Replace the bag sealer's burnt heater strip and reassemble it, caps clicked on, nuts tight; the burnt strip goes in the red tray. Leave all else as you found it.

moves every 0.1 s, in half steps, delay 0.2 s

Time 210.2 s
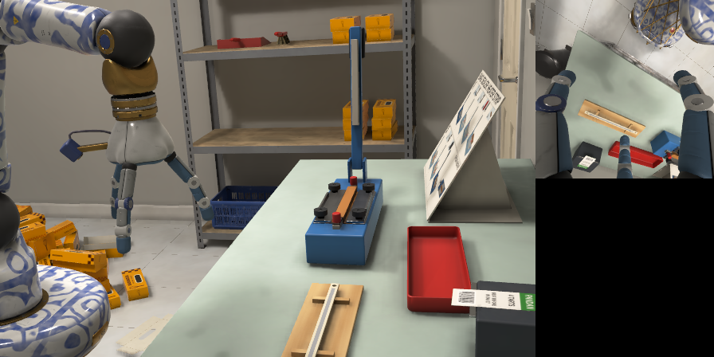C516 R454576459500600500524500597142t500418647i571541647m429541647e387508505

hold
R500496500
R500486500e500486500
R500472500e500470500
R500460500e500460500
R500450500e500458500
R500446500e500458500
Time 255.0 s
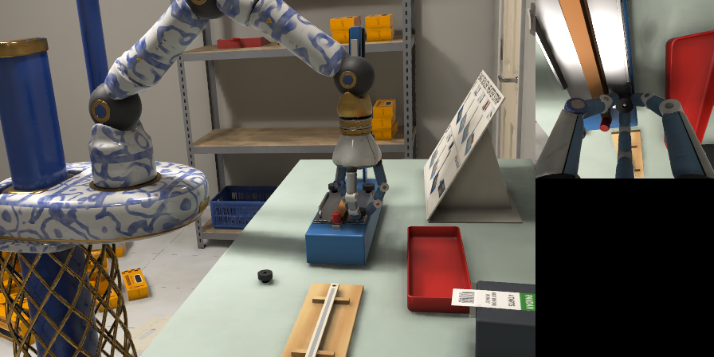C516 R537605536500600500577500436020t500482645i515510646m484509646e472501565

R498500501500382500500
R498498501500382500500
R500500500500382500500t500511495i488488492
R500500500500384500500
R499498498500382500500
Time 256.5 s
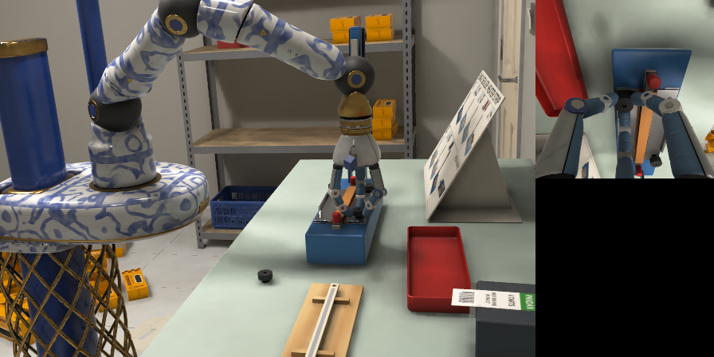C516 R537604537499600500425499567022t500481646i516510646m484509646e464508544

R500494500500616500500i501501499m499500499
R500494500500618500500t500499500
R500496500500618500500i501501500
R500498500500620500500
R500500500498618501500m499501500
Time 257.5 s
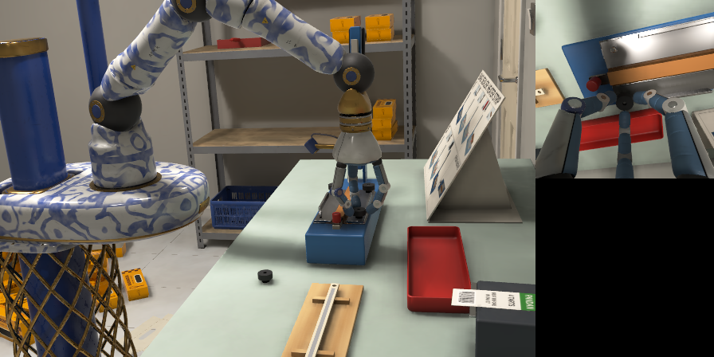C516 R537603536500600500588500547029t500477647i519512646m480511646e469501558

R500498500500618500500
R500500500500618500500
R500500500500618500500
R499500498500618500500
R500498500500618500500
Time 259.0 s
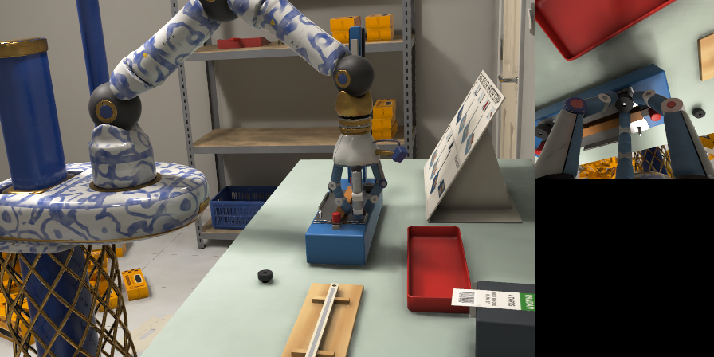C516 R537604536500600500402500478024t500480647i518510647m483510646e480504580

Rt500507498i493496497m506496497
R500500500500492500500t500511495i489494494m511494494
R500500500500450500500i488494493
R500500500500406500500i489493494
R498500501500386500500t500510496i489493494m511493494
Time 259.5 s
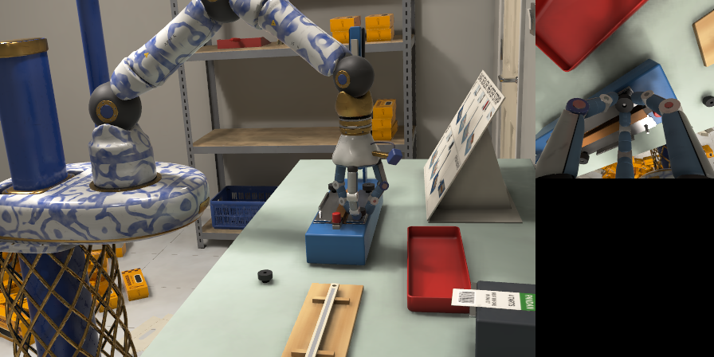C516 R537604536500600500403500475021t500482647i516510646m484509646e479504579

R498498501500382500500t500511495i488492493m513493493
R498498501500382500500t500512494i486491492m515492492
R500498500500382500500t500513494i485490491
R500498500500382500500
R498498501502382499500
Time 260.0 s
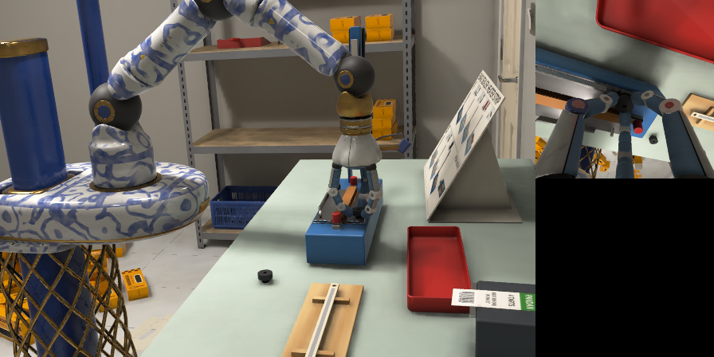C516 R537604536500600500476500403020t500482646i516510646m485510646e476502572

R498498501502382499500
R498498501500382500500
R499498498500382500500
R499498498501382502500
R500498500500382500500
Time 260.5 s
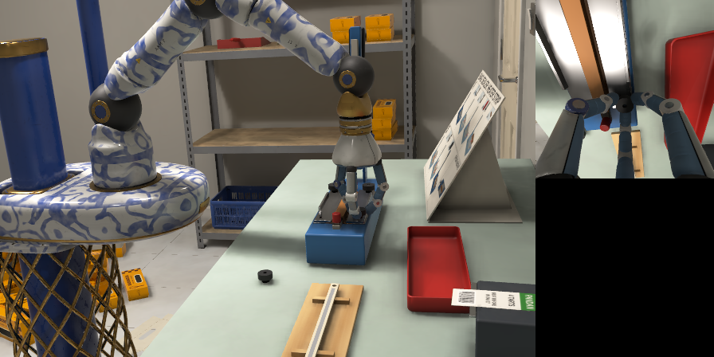C516 R537604536500600500569500428020t500482646i516510646m485510646e473501566

R500498500500382500500
R498498501500384500500
R499498498502384499500
R499498498502382499500
R500498500500382500500
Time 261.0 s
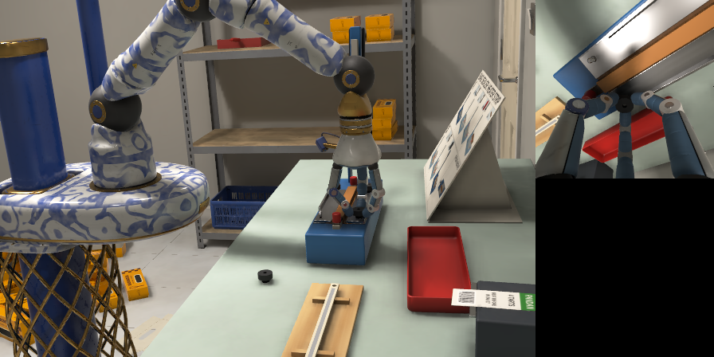C516 R537604536500600500591500541020t500482646i516509646m485510646e469502557

R500498500500382500500
R500498500500382500500
R500498500500382500500
R500498500500380500500
R500498500500382500500
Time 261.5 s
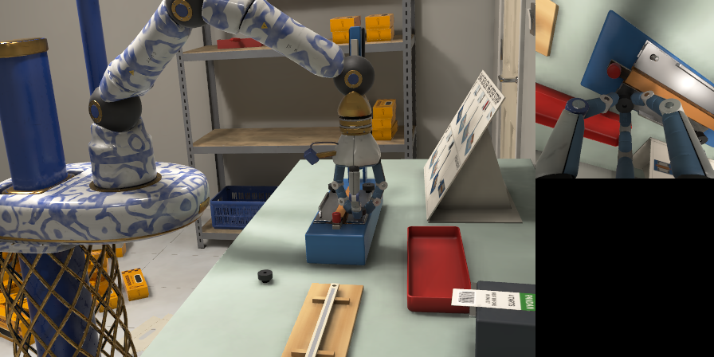C516 R537604536500600500503500600020t500482646i516509646m485510646e466505549

R500498500500392500500t500509496i488493494m511493494e486516468
R500498500500430500500t500503499i496497498m504498498
R500496500502480499500t500499500i501500500m500501500
R498494501502544499500i501500500m499501500
R498494501500594500500t500498500i501500500m499501500
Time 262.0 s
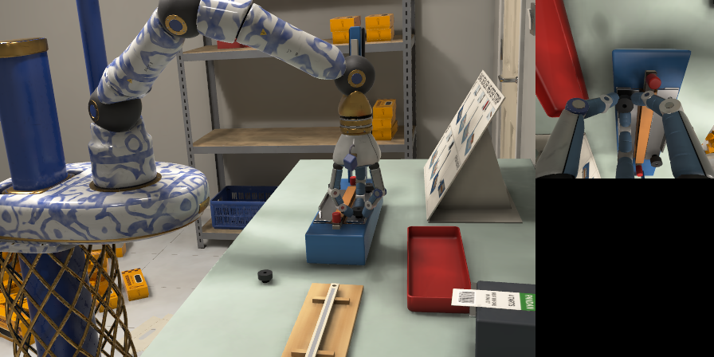C516 R537604536499600500426500567022t500482646i516510646m484510646e463508543

R501494502498614501500t500498500i502501500m498500500
R500494500500618500500t500498500
R500496500500620500500t500499499
R500498500500620500500
R500500500501618502500t500499500i501501500m498500500
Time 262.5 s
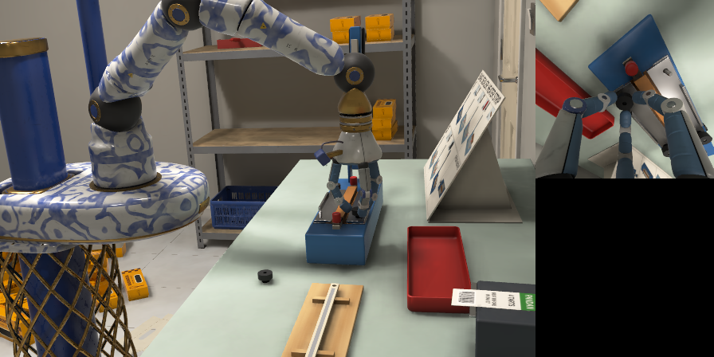C516 R537603536500600500507500600027t500478647i519511646m482511646e466503551

R500500500501618502500
R500500500498618501500
R500500500498618501500t500499500i501500500
R500500500500618500500
R499500498500618500500
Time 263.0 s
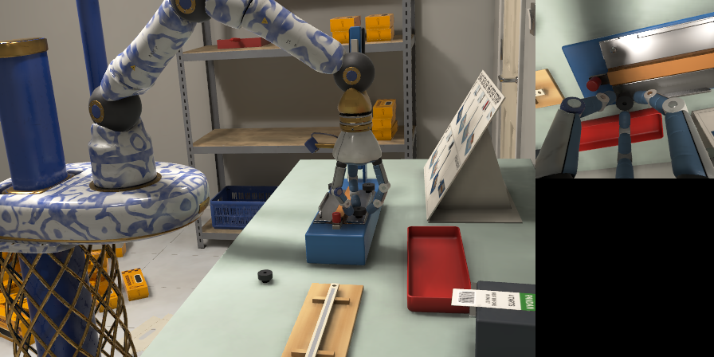C516 R537603537500600500593500537030t500477646i520512647m480511646e469501559

R500500500500618500500
R500500500500618500500
R500500500500618500500
R500500500500618500500
R500498500498618501500
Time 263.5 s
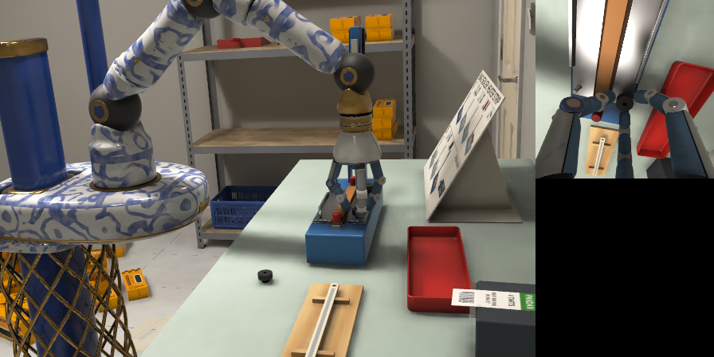C516 R537603536500600500573500432031t500476646i521512647m480511646e473501567

R500500500498618501500
R500502500500618500500
R500504500500618500500t500502500i498499500m502499500
R497506499500618500500t500505500i496498500m504498500
R498508501498610501500i496498500
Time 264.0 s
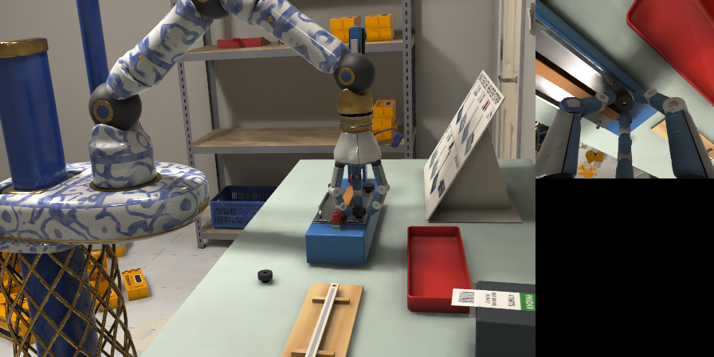C516 R537603536500600500471500404031t500476646i521512647m480511646e477502574

R500504500498570501500t500505500i496498500m504498500
Rt500499500i499500500m504498500
Rt500504498i494497497m505496497
Rt500509496i488493494m511492494
R500500500500492500500t500514494i484491491m515490491
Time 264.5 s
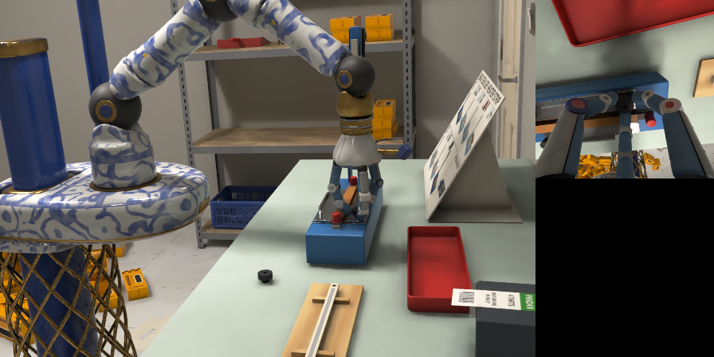C516 R537604536500600500419500441024t500480647i517510647m484510647e479503578

R500500500500450500500m515490491
R500500500502406499500t500508496i491494495m510493494
R500500500502386499500t500508496i491493495m511493494e483490466
R500500500500382500500t500510495i489492494m512492493
R500500500500382500500t500511495i488491493m514491492
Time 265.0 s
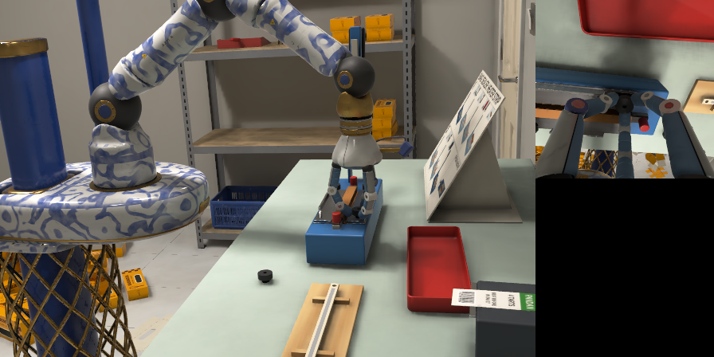C516 R537604536500600500455500411020t500482646i515510646m484509646e477502573

R498500501500382500500t500512495i487490493m515491492
R498500501502382499500
R498500501502382499500
R498500501500382500500
R498500501500384500500
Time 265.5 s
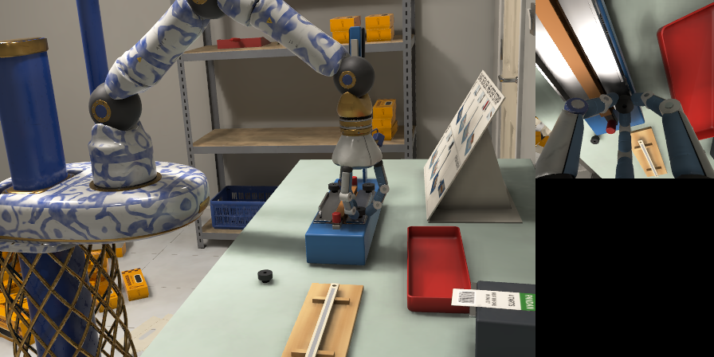C516 R537604536500600500561500421020t500482646i515510646m485509646e473501566

R500500500501382502500
R500500500501382502500
R498500501500382500500
R498500501500384500500
R497500499500382500500i488489492m515490491
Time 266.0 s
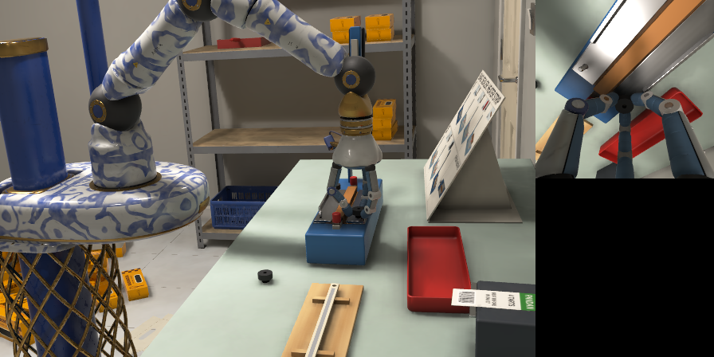C516 R537604536499600500598501520020t500482646i515510646m484509646e470502558

R499500498502382499500
R499500498502382499500
R500500500500384500500
R500500500500382500500e487516465
R500500500500382500500t500512494m513490492
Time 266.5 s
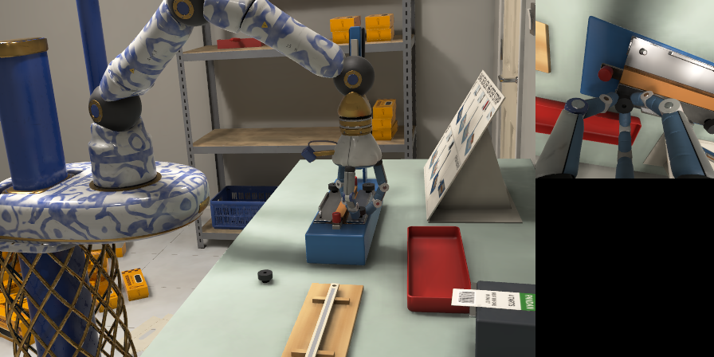C516 R537604537500600500525500597020t500481646i515509646m485509646e466504550

R499500498500384500500
R500498500500384500500
R500496500502382499500
R500496500502390499500
R500498500500432500500
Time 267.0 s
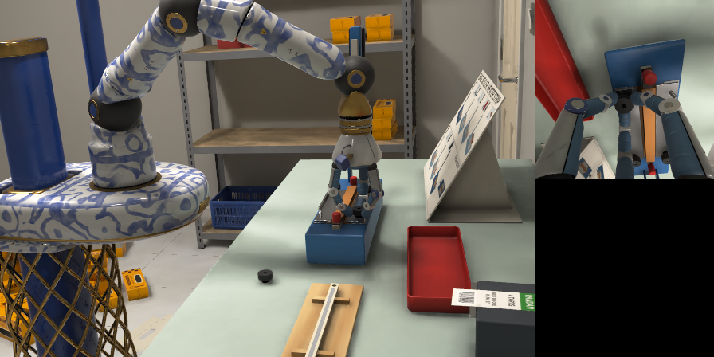C516 R537604537499600500432500573020t500481646i515508646m485509645e464508544

R500498500500476500500
Rt500511495i491492495m511492494
Rt500509496i493493496m508493496
R502496499500502500500i494494496
R501478494500514500500t500508497i494494497m507494497
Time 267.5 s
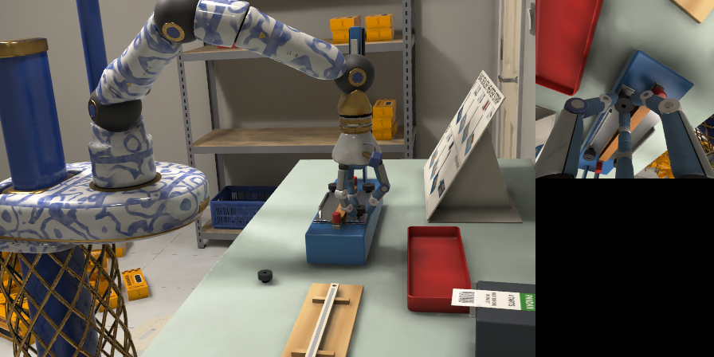C516 R537604537499600500404499528020t500481646i515508646m485509645e462510540

R502460484499532498500i495494497m506494496
R504466469499566498500i494494497m508493496
R505488456500598500500t500510496i493493496m508493495
R506498451501612502500i492493495m508492495
R505498449500612500500
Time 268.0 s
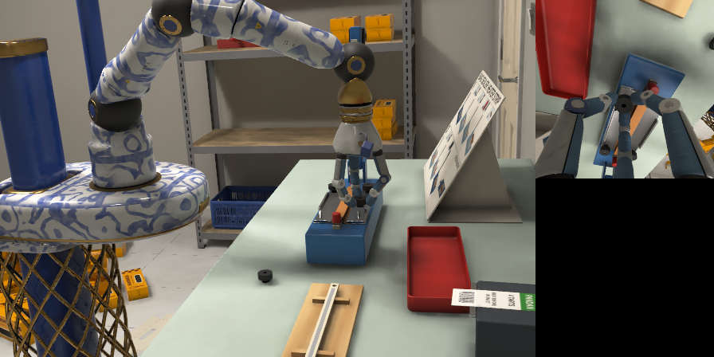C516 R537598532500600500421500561021t500480647i516508646m485509646e462507542

R505498449500614500500i492494496
R506500451500614500500i493494497m508493496
R506504451498612501500
R506508451498612501500
R505514456500614500500e517526496
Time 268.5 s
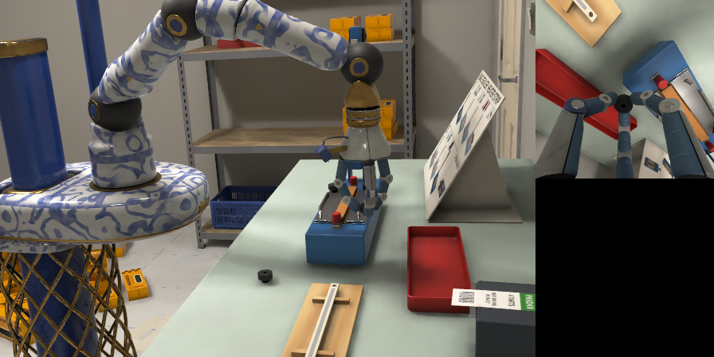C516 R539598518500600501516499599021t500480647i516508646m484508646e467510544

R505526461499614498500
R503546467497614499500
R502564477498612501500
R501578487500602500500
R499584496499588498500
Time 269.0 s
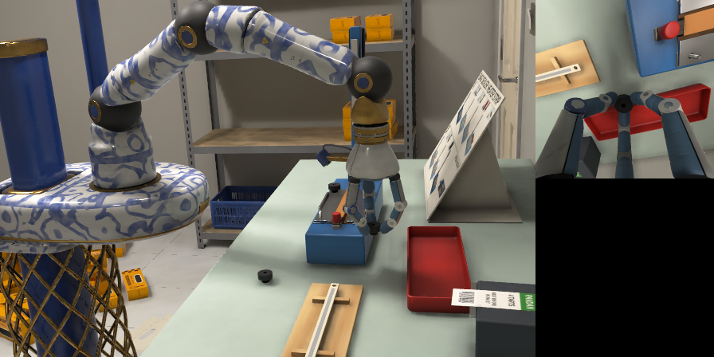C516 R540606507500600500595500533021t500480647i516508646m484508646e473519544

R500566500499560498500
R500540500500532500500t500507497i495495497m506495497
R500518500500512500500t500503499i498498499m502498499
Rt500499500i501500500m499500500
Rt500499500i501501500m499501500
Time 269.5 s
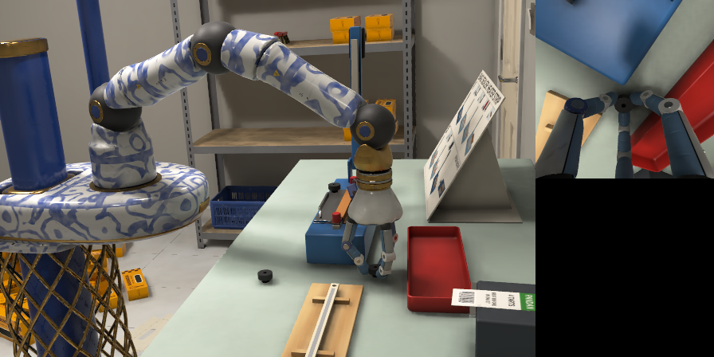C516 R540623506500600500597500475021t500480647i516508646m484508646e477526544

Rt500498500i502501500m498501500
Rt500498500i502501500m498501500
Rt500496500i504503500m496502500
Ri504503500m496502500
Rm497502500
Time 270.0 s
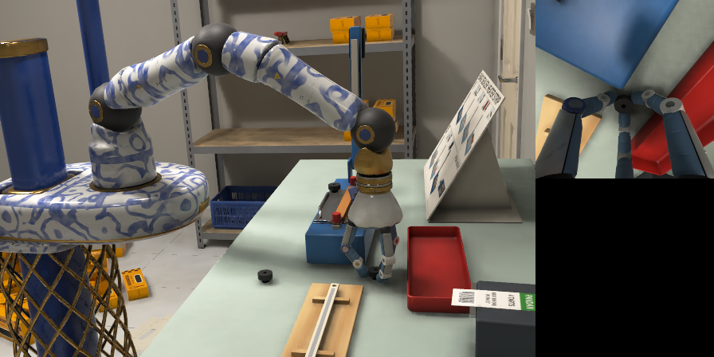C516 R540623506500600500597500474027t500477647i518510646m482510646e477526544

hold
hold
hold
R500474500500520500500
R500444500500544500500m500501500
R501420504500564500500
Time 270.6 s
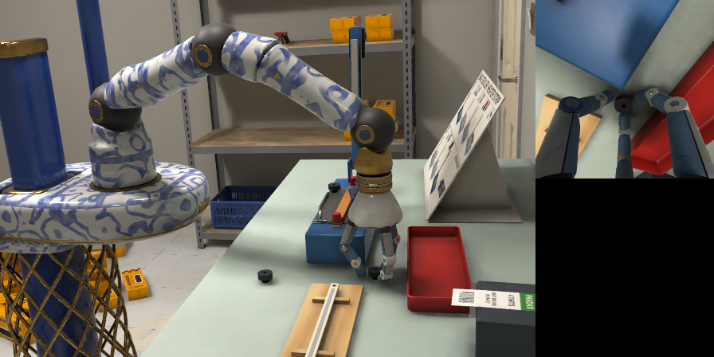C516 R540622506500600500596500472034t500474647i522512646m478512646e477525545

R500408512500580500500
R504416536498594501500
R506438561499600503500
R510464584501598504500
R511486598501592504500
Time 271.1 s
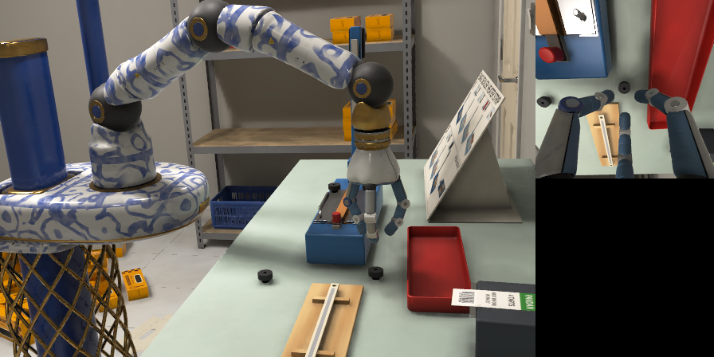C516 R541601512500600499554499416035t500474647i522512646m478513646e476512555

R512498602501588504500
R510500603501588504500
R509498602502586503500
R510500603502586503500
R512500602502586503500
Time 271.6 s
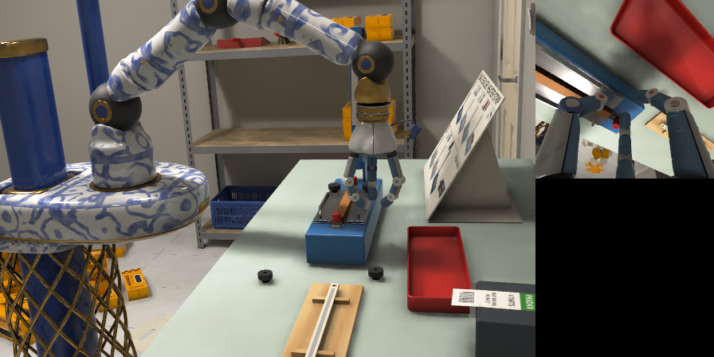C516 R544598538497600501471500404035t500474647i522512646m478513646e478504573

R512500602502586503500
R509498602501584502500
R507498595503580501500e495488551
R507502577503566501500e495492537
R505506552503546501500
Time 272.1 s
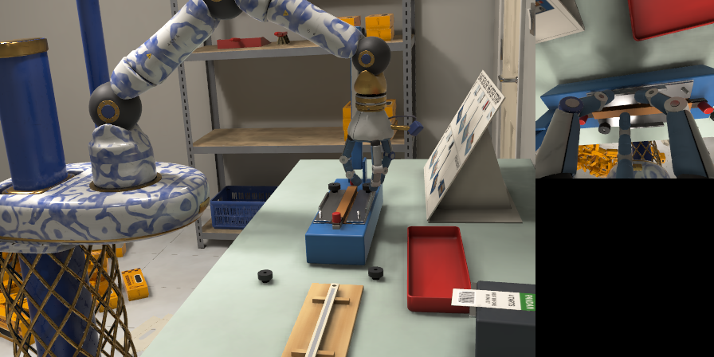C516 R547598566498600505411500454035t500474647i522512646m478513646e478501590

R503504527503522501500
hold
R500500500500500500500
hold
R500502500
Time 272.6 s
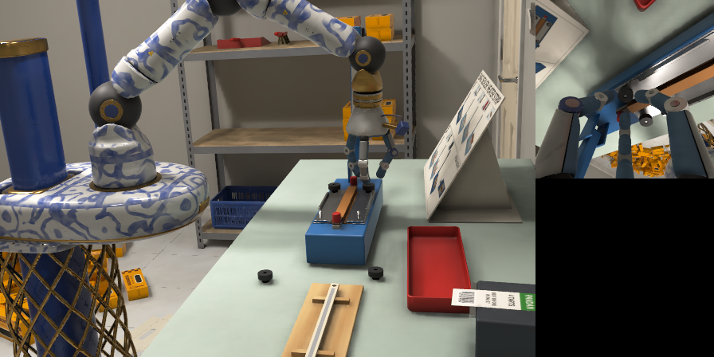C516 R548599576499600507402500482035t500474647i522512646m478513646e478501593

R499512498
R499522498499500498500
R497526499
R497522499
R499514498
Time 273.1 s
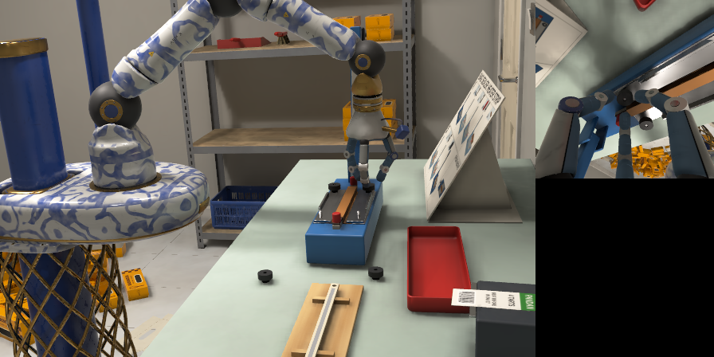C516 R547602576500600507402501482035t500474647i522512646m478513646e479502594

hold
hold
Rt500503499i498499500m501499500
Rt500506499i496498500m503498500
Rt500505500
Rt500504500i496498500m503498500
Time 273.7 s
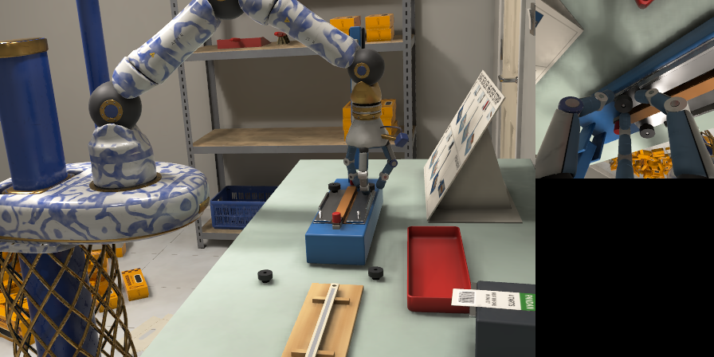C516 R547605575500600507402501481033t500476646i521512646m479513646e480503593

Rt500504500i496498500m503498500
Rt500499500i496498500m503498500
Ri496498500m504498500
Rt500503499i497498499m502499499
Rt500509497i491495495m508495496
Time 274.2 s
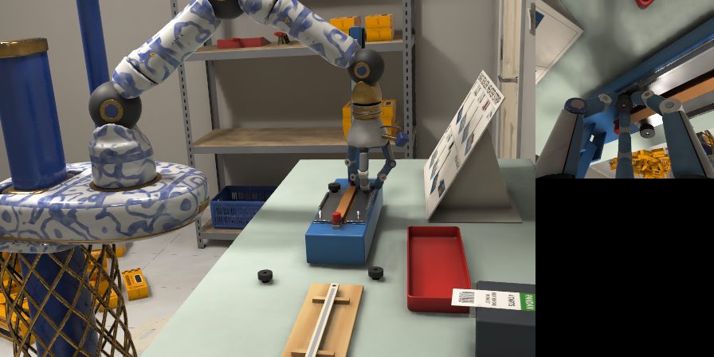C516 R547604575500600507402501481024t500479647i516509647m483510647e480503593

Rt500514494i486492491m514492492
Rt500514494i484491490m516491491
Ri485491491
Ri486491492
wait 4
R498496501
hold
hold
R500496500501452497500
R500498500500402493500
R498498501502384492500
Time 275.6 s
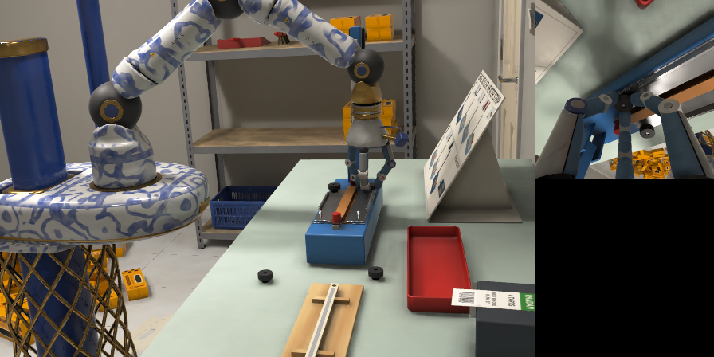C516 R547605575500600507405502468020t500481646i514509646m485510646e480502592

R498496501500382493500
R498498501500382493500m513492493
R498498501502382492500
R498498501502382492500
R497498499502382492500
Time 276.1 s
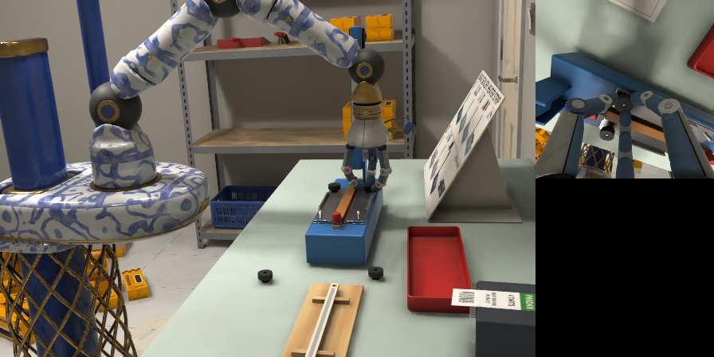C516 R548605576500600506487506401020t500481646i515509646m485510645e478501585

R496498501502382492500
R496498501500382493500
R497498499500382493500
R497498499500382493500
R497498499502382492500
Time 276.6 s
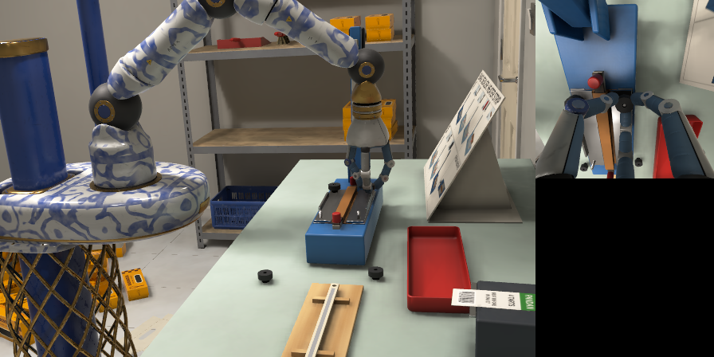C516 R548605576500600506584503445020t500482646i515509646m485510645e477502577

R497498499503382493500
R497498499500382493500e495510460
R497498499500382493500i484489490m512490493
R499498498502384492500
R499498498502382492500
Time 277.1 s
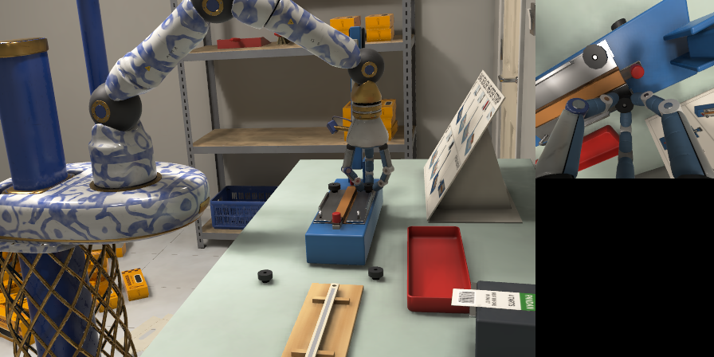C516 R547605576500600506586497551020t500482646i515510647m485511646e476504567

R499498498500382493500
R499498498500382493500
R499498498502382492500
R500498500502384492500
R500498500500382493500
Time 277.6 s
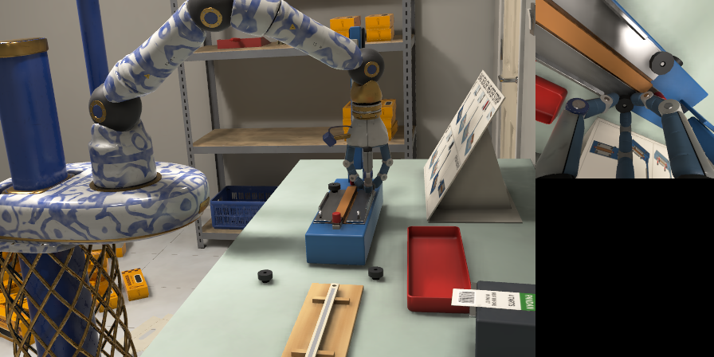C516 R547605576500600506491494599020t500482646i515510646m485511646e475508559

R500498500500390493500t500509496i488492494m510493495
R500498500501430494500t500503498i496497498m504498498
R500496500502482499500t500499500i501500500m500501500
R498494501499544503500t500499500i501500500m499501500
R498492501500594507500t500499500i502501500m499501500e499484520
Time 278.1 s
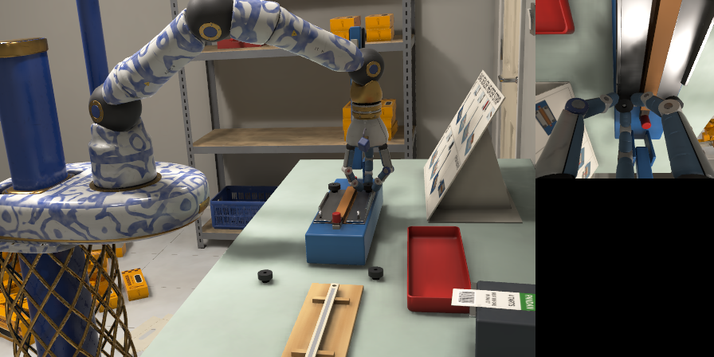C516 R547604576500600507426495568022t500481646i515511647m483511646e475511554

R498492501500614507500t500498500i502501500m498500500e501482523
R500494500500618507500t500498499m497500499
R500496500501618509500i503502500m498500500
R500498500501618509500t500498500i503501500
R500498500498618508500
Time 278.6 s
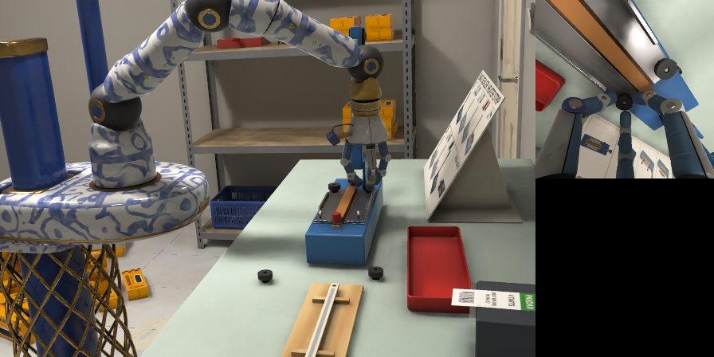C516 R547603576500600507518493598028t500478646i518512647m481512646e475506561

R500498500498618508500t500499501m499500500
R500500500500618507500
R499500498500618507500
R499500498501618509500
R500498500501618509500
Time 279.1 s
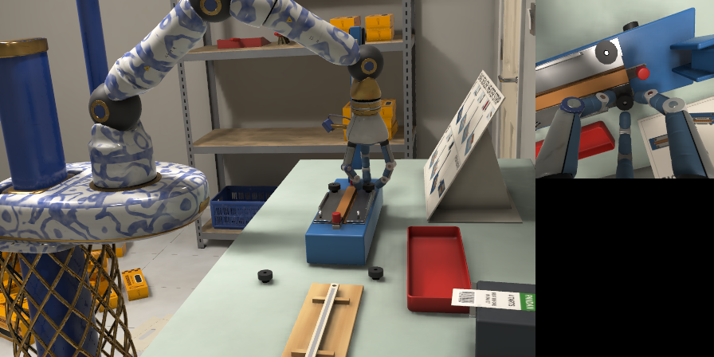C516 R547603576500600506593498536031t500476647i520512647m480512646e475503568

R500500500498618508500
R500500500498618508500
R500498500500618507500e502496525
R500498500500618507500
R499500498500618507500
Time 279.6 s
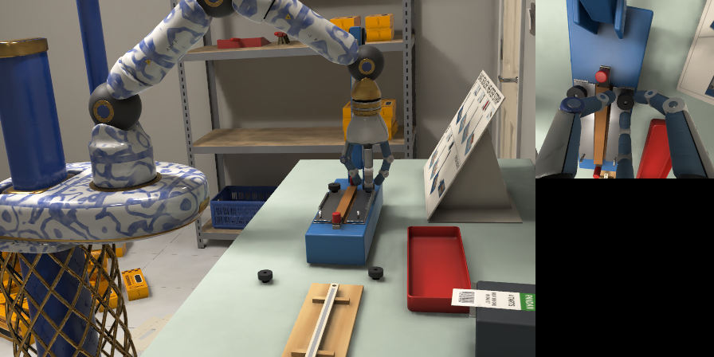C516 R547603576500600507566505425032t500476647i520512647m479512646e477501578

R500500500498618508500
R500502500499618510500
R500506500500618507500t500503500i497498500m502499500
R500506500500618507500t500505500i495497500m504497500
R498506501500610507500t500505500
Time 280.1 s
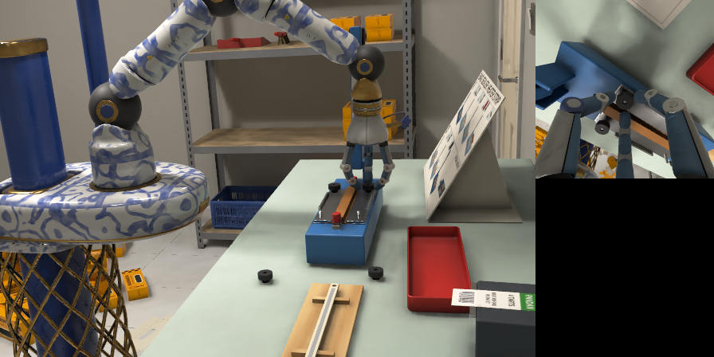C516 R547603576500600507460506409031t500477647i520512647m480512646e478501586

R500504500499568506500t500505500i495497500m504497500
Rt500500499i499499499m504498500
R499502498500502500500t500503499i496498498m503498499
Rt500509496i490494494m509495495
R500500500500492500500t500514494i484491492m514492492
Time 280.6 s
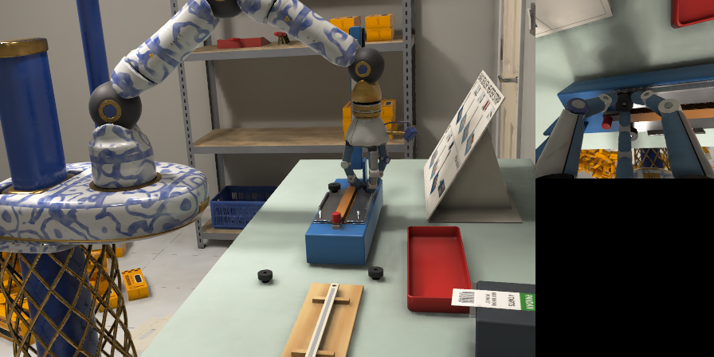C516 R547604576500600507419504441023t500480647i517509647m483510647e479502591

R500500500499450496500t500515493i483491491m515491491
R500500500500406493500
R497500499500386493500i485489492
R498500501500384493500i486489492
R498498501500382493500e495498463
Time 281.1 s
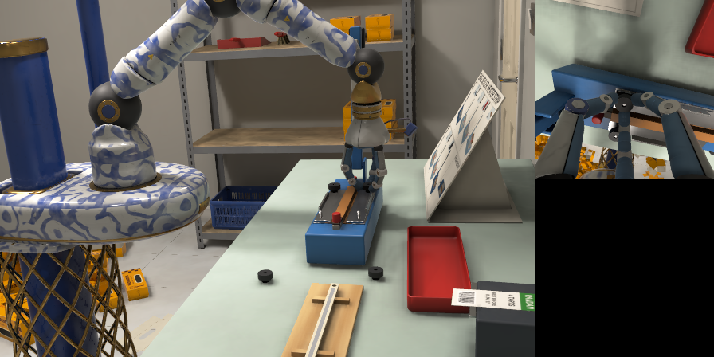C516 R547604576500600507466506406020t500482646i514510646m484509646e478501586

R498500501502382492500
R498500501502382492500
R498500501502382492500
R498500501500382493500t500513494i485488491
R497500499500382493500
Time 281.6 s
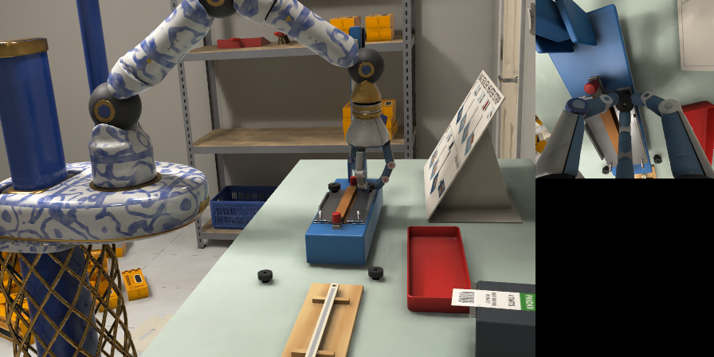C516 R547604576500600507569505428020t500482646i515510647m485509645e477501577

R498500501502382492500
R497500499502382492500
R497500499500384493500
R498500501500384493500
R498500501500382493500i485487490
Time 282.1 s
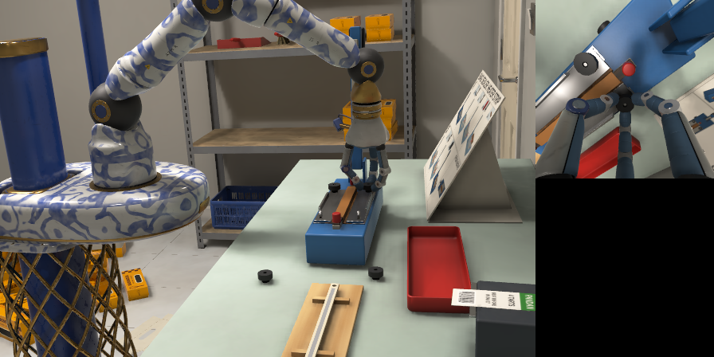C516 R547604576500600506595498531020t500483646i515510647m485510645e476503569

R497500499500382493500
R497500499503382493500e495518460
R497500499503382493500
R497500499500384493500
R498500501500382493500
